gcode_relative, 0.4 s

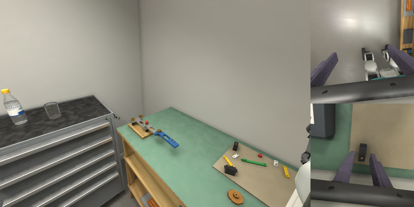R -128 -788 77, 0 0 -100, 100 -4 0, 38. L 409 163 319, 0 0 -100, 0 -100 0, 128. Base. Head -40 25. Camera 141 -59 561, 70 -58 -42, -64 -77 0

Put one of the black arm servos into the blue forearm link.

T1 G91 G1 X0.5 Y0.7 Z-20.4 A0.0 B0.0 C0.4 S37.6
